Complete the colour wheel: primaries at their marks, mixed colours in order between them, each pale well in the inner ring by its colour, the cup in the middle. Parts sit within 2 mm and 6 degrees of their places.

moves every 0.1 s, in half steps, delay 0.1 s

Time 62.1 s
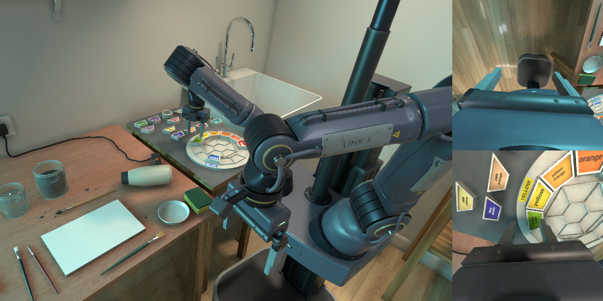C533 R472662530499600500595501468050e471567460 L518609338500600500439500579110e593534351

R390498554501524503500e468556528
R385500555501526505500e469562533
R383500557501526505500e475562543
R381498558501526505500e481564553
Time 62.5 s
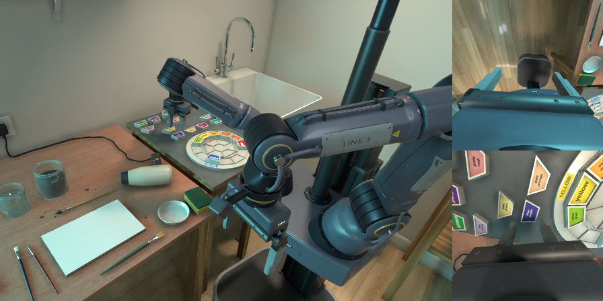C533 R450663540497600501589503454050e464580468 L518609338500600500439500579110e593534351

R380498560501526505500e487566566
R383502557502526504500e495568576
R396514551504522505500e501570577
R419524541503518506500
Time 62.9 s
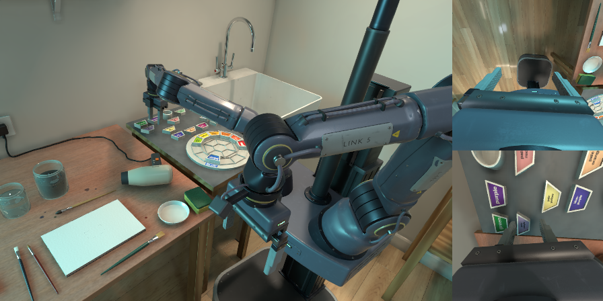C533 R425663552496600503578505438050e463595483 L518609338500600500439500579110e594534351

R442526529501514505500
R464520518501508503500
R485510510
hold
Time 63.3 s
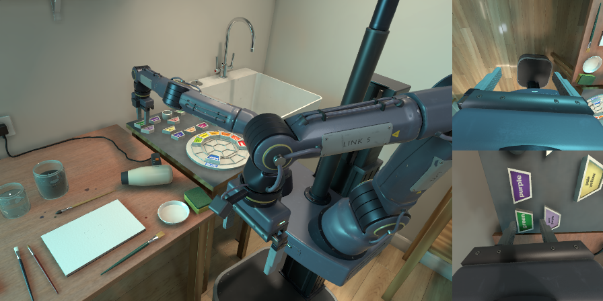C533 R413669557495600504573506432050e465604494 L518609338500600500439500579110e594534351

hold
hold
R500506500501502503500
R500516500
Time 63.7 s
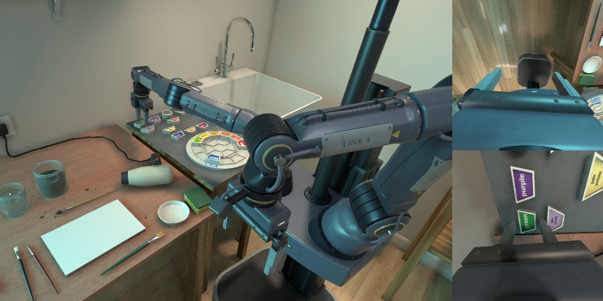C533 R413670557494600505572508431050e465604493 L518609338500600500439500579110e594534351

R501520498
R502518501500500500484
R502510501
hold
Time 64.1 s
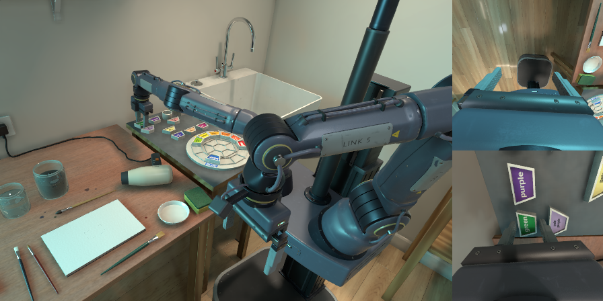C533 R413674557494600504572507431050e465606494 L518609338500600500439500579110e594534351

hold
R503498499
hold
hold
R503498499500500500494
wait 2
R503488499
R504474498
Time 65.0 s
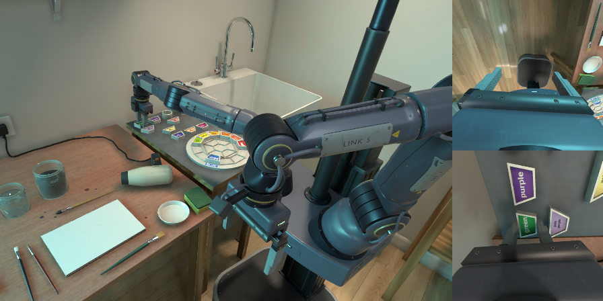C533 R413673557494600504572507431038e465606494 L518609338500600500439500579110e594534351

R514458492500496500500
R525450485500488500500
R548448470500478500500e488440433
R571454453500470500500e487430414
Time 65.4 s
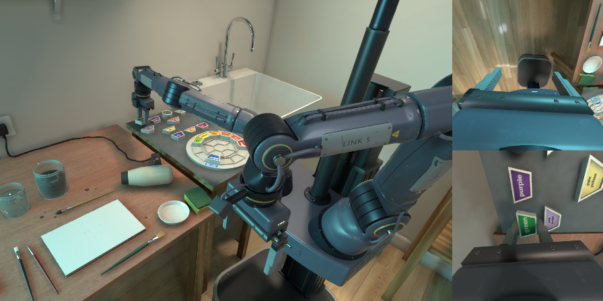C533 R416665555494600504576508435038e463596486 L518609338500600500439500579110e594534351

R592470438500462500500e496422407
R606486430501456498500e508422414
R613494425499452497500e519420423
R613498425499452497500e526426439
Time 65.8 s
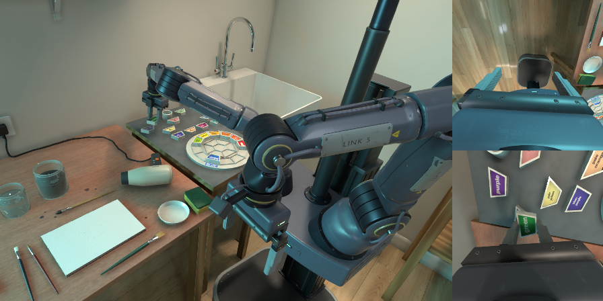C533 R436660542492600503591508460038e465578467 L518609338500600500439500579110e594534351

R615498426499450497500e536426447
R612498426498452499500e543428458
R615498426500450500500e551426465
R612500426501452498500e554430471
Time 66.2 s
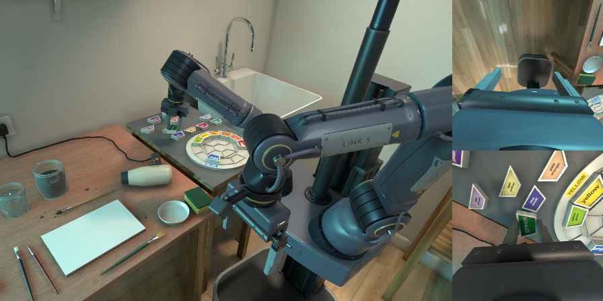C533 R460660526492600499600508495038e474562457 L518609338500600500439500579110e593534351

R600504435499458497500e549442482
R582508446499464497500e542456492
R555512465500476500500e526476499
R535514479500486500500e511490504
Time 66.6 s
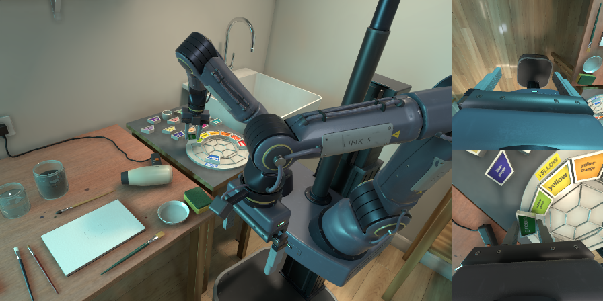C533 R479661513493600497597508524038e483552455 L518609338500600500439500579110e593534351

R519510490501492498500e502496504
Re500498500
R502500501500500500500
hold
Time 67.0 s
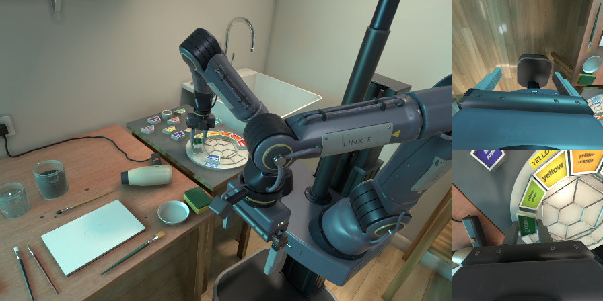C533 R483663511494600497596507529038e484552456 L518609338500600500439500579110e593534351

hold
hold
hold
R503508499
R503518499
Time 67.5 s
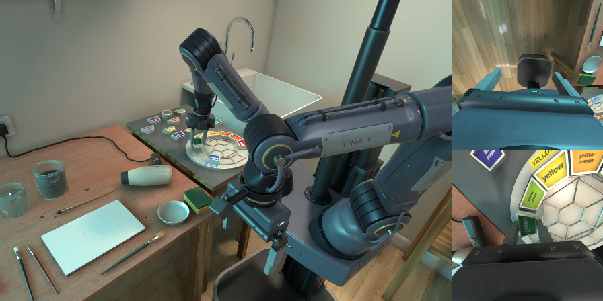C533 R483665511493600497596507528038e484552457 L518609338500600500439500579110e593534351

R502524501500502500500
R502522501
R502518501
R503512499500500500510
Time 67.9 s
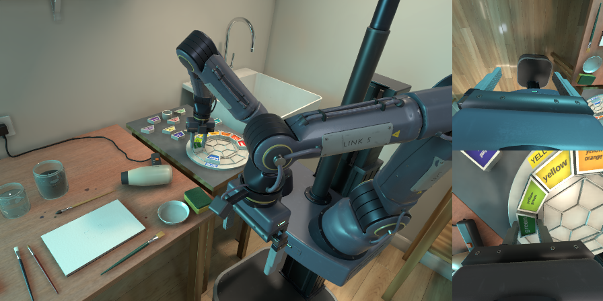C533 R483669512494600497596507527038e481554460 L518609338500600500439500579110e593534351

R503504499500500500506
hold
hold
hold
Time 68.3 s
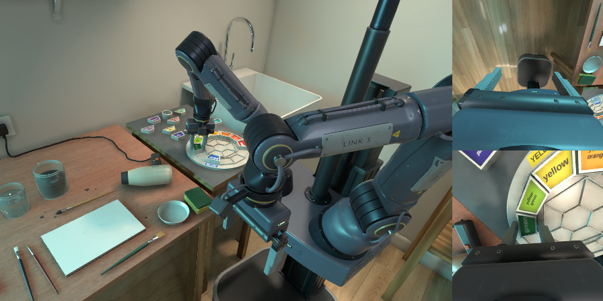C533 R483670512494600497596507528044e481555460 L518609338500600500439500579110e593534351

hold
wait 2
R502490501
R503478502
R505464512500506500500
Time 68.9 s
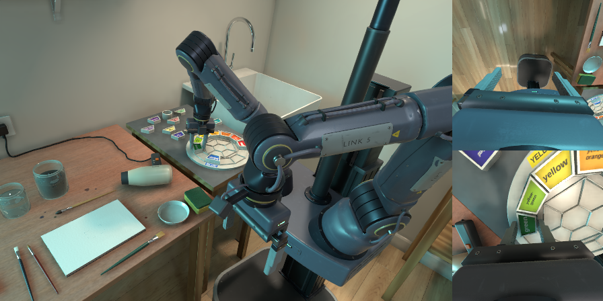C533 R483667512494600497596507527044e482553459 L518609338500600500439500579110e593534351

R508458526500512500500e508494491
R516462553501524498500e494506510
R521470579501536498500e482520536
R529484605501548498500e470536564
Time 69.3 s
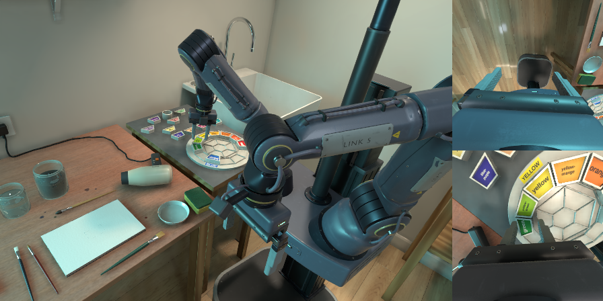C533 R486660525494600499600506506044e481554462 L518609338500600500439500579110e593534351

R533494619500556496500e465552584
R535498627500560496500e468562595
R536500630500560496500e477570600
R537508628501560498500e486576603
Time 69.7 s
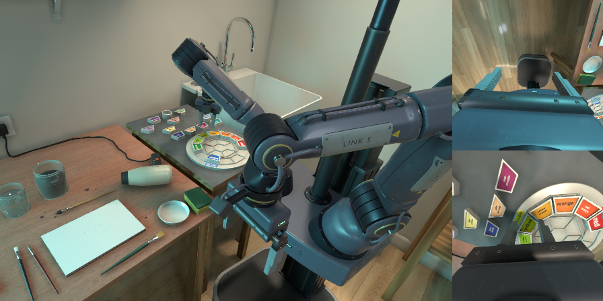C533 R492660549498600500595502468044e475567481 L518609338500600500439500579110e593534351

R536516625501558498500e497578605
R532526609501550498500e506574594
R527534589501542498500
R519532559500530500500
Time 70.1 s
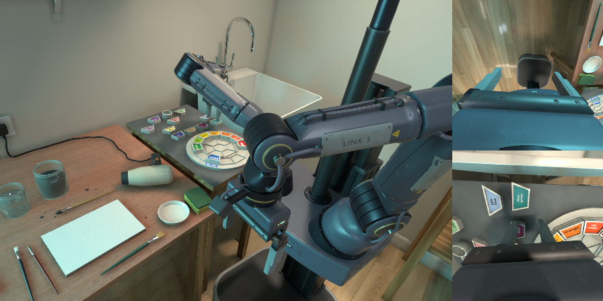C533 R498665572500600500576500435044e475583501 L518609338500600500439500579110e593534351

R513526538500518500500
R506514517500508500500
hold
hold
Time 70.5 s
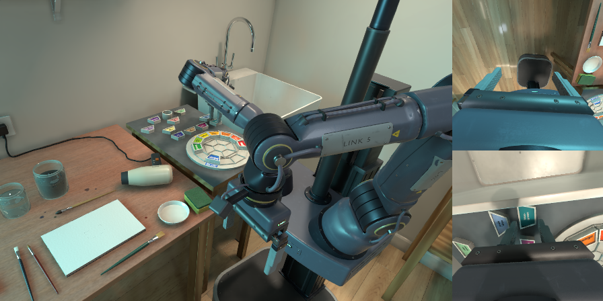C533 R499669578500600500570500429044e477588507 L518609338500600500439500579110e593534351

hold
hold
hold
R501498498
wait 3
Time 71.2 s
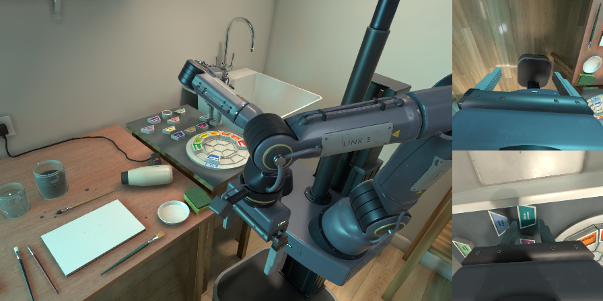C533 R499669578500600500570500429044e476588506 L518609338500600500439500579110e593534351

R503508499502500501500
R503516499
R503520499
R503518502500502500490
R502512501
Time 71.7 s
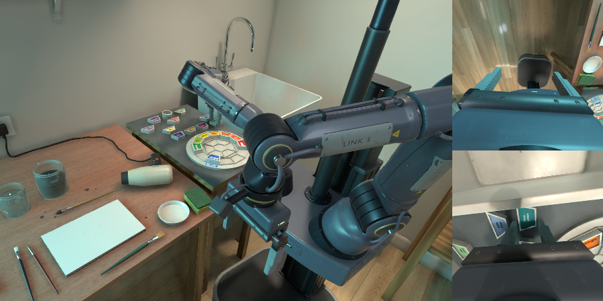C533 R499673578500600500570500429044e476590507 L518609338500600500439500579110e593534351

hold
R501500498
hold
hold
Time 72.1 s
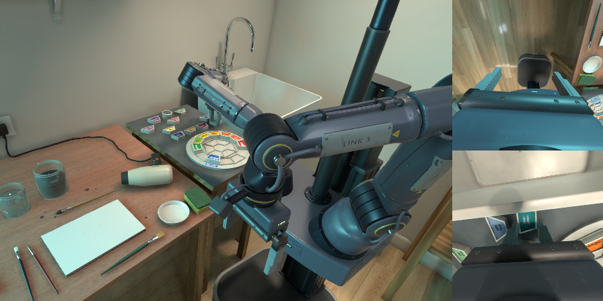C533 R499674578500600501570500428038e476590507 L518609338500600500439500579110e593534351

R503500499500500500494
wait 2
R502488497500498500500
R502476489500494500500
R498462471500484500500e493470473
R497454450500470500500e488454454
R493452420500454500500e488434433
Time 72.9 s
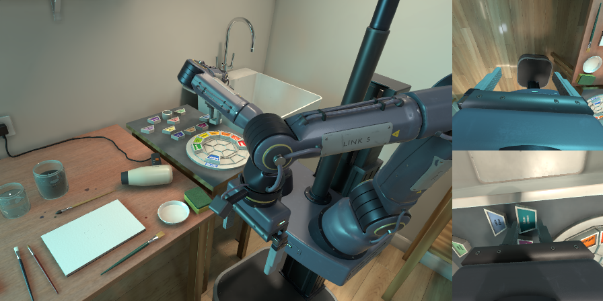C533 R499668573500600501576500435038e475583501 L518609338500600500439500579110e593534351

R492456398500442500500e494420415
R490472381498432499500e502418404
R490486374498426499500e512422403
R488496373498426499500e522426406
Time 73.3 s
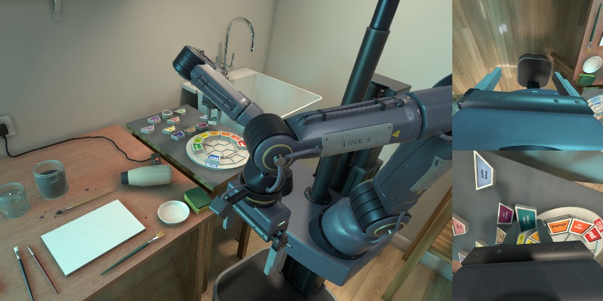C533 R497661551500600501597501474038e476566481 L518609338500600500439500579110e593534351

R489498368498424499500e535426404
R490498369498424499500e543430407
R489498371500426500500e551438409
R489498376500428500500e555446414
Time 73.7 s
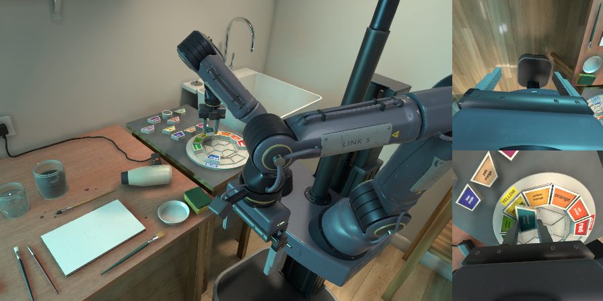C533 R494661524500600500596500529038e485551462 L518609338500600500439500579110e593534351

R490500386498434499500e553460420
R492502410498448499500e541474441
R494506434500460500500e529486459
R497512466499478502500
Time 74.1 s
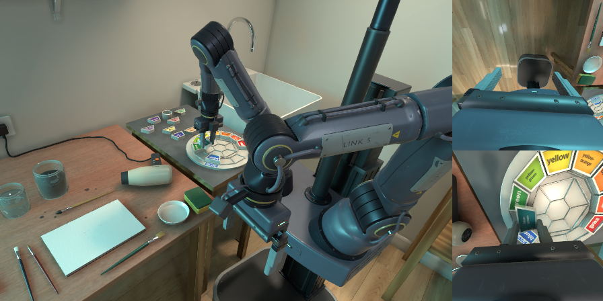C533 R492661500500600500572499570038e494544448 L518609338500600500439500579110e593534351

R498516483499490502500
hold
hold
hold
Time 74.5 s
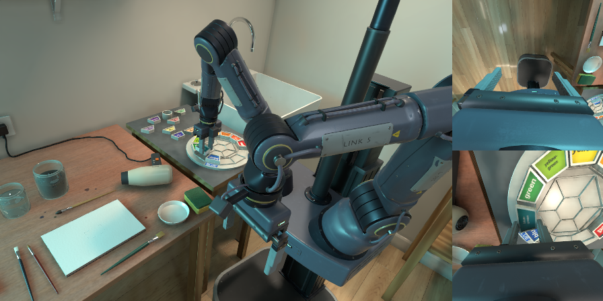C533 R492664498500600500569500573038e494544449 L518609338500600500439500579110e593534351

hold
R502500501
R501500503
R501500503
hold
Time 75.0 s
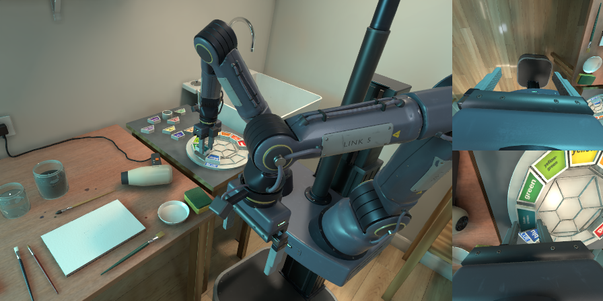C533 R492664498500600500569500573038e494544450 L518609338500600500439500579110e593534351

hold
R503508499
R503518499
R502522501
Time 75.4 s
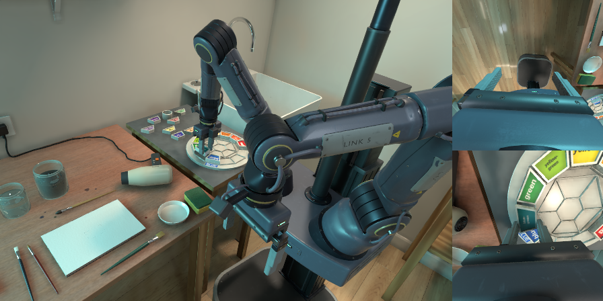C533 R492666498500600500569500573038e493544452 L518609338500600500439500579110e593534351

R502522501
R503518499
R503510499500500500510
R500504500500500500506
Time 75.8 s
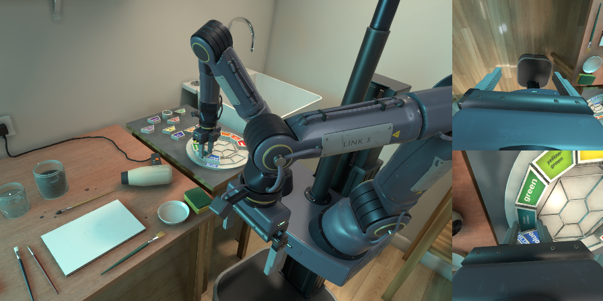C533 R492670498500600500569500573038e491546456 L518609338500600500439500579110e593534351

hold
hold
hold
hold
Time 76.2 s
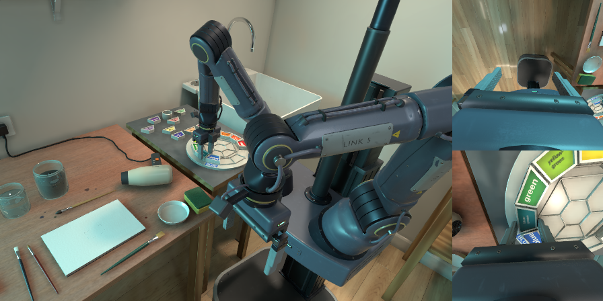C533 R492670498500600500569500573044e491546456 L518609338500600500439500579110e593534351

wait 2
R503490499
R502478501500502500507
R496468507500510500500
R487466518500520500500
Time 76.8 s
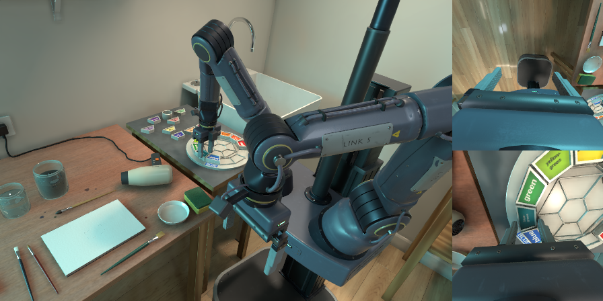C533 R491666499500600500571500570044e493545452 L518609338500600500439500579110e593534351

R473476538500540500500
R461486556500558500500e446544494
R446494573500578500500e429564507
R436498583500592500500e423574520
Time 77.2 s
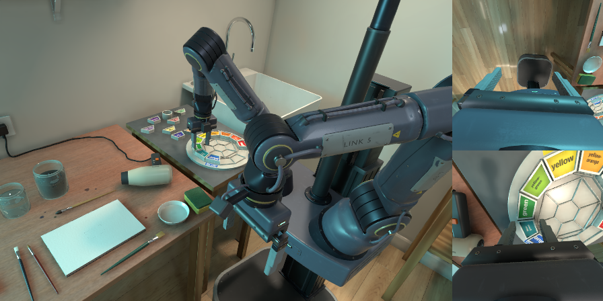C533 R483662510500600500593500536051e483553450 L518609338500600500439500579110e593534351

R434500586499598502500e428578532
R434498586499598502500e437578540
R436500586500594500500e449576544
R441504577502586501500e459568546
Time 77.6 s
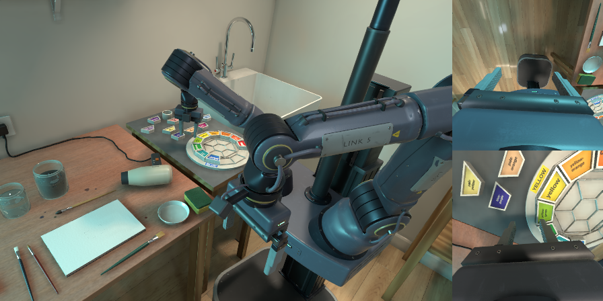C533 R468663528501600499594499466051e469570458 L518609338500600500439500579110e594534351

R454514559501568503500e470558540
R467524545501552503500
R482526527502530501500
R491520511502514501500
